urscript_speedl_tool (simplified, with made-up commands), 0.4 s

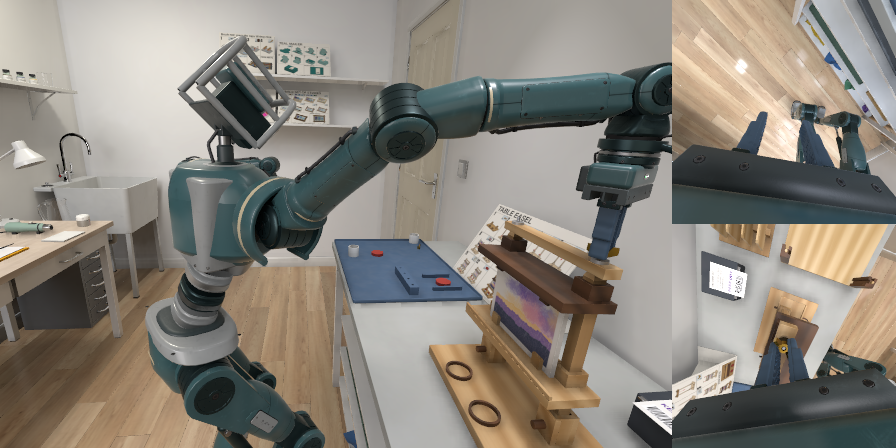R 385 153 449, 0 100 1, -81 0 -59, 12. L -240 348 1246, -1 100 -1, 64 0 -77, 46. Base. Camera 514, 1 28 96, 100 -3 0

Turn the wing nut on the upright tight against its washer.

right: speedl(in_tool([0.000, -0.002, 0.001, 0.00, 0.00, 1.95]), a=5)
right: rq_move(252)
left: speedl(in_tool([0.000, 0.000, 0.000, 0.00, 0.00, 0.00]), a=5)
left: rq_move(149)
set_base([0.000, 0.000, 0.000])
